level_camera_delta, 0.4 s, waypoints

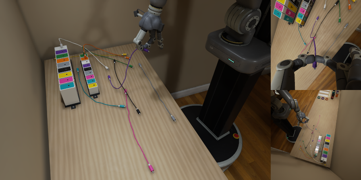R 36 540 836, -25 96 -11, 65 25 71, 0, tips 0 -14 158, 30 111 168, 0 7 161, -30 112 168. Base. Camera 813, 0 70 71, 100 0 0

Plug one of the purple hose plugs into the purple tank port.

R505493597500514503500t500511493i500488507m500482488r500498502 B500500500
